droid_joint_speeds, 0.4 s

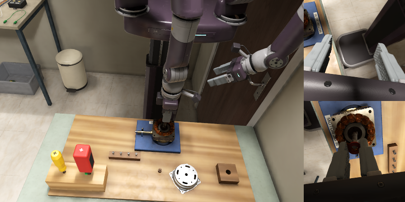R joints -28 60 7 114 11 0 109, 352 -31 161, 0 0 -100, 100 -3 0, 21. L joints 23 38 28 122 47 38 -9, 224 150 267, -31 -62 -72, -90 44 0, 72. Torso joints 971. Base. Camera 867 -122 800, -68 4 -73, -2 100 7

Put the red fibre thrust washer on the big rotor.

[0.00, 0.04, -0.03, -0.01, 0.01, -0.01, -0.02, 0.84, 0.00, 0.00, 0.00, 0.00, 0.00, 0.00, 0.00, 0.24, 0.000, 0.000, 0.000, 0.000]
